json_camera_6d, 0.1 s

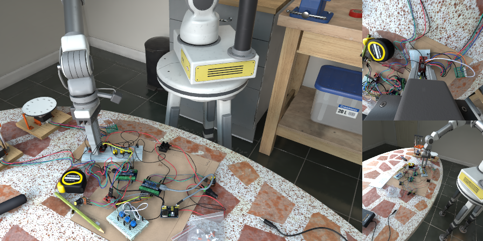R -234 75 873, 6 86 51, 9 -51 85, 19. Camera 625, 1 -79 -62
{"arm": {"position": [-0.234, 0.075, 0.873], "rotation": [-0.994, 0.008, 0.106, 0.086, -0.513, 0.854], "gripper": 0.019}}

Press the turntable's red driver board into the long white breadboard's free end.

{"arm": {"position": [-0.233, 0.082, 0.881], "rotation": [-0.994, -0.009, 0.107, 0.094, -0.549, 0.831], "gripper": 0.009}}
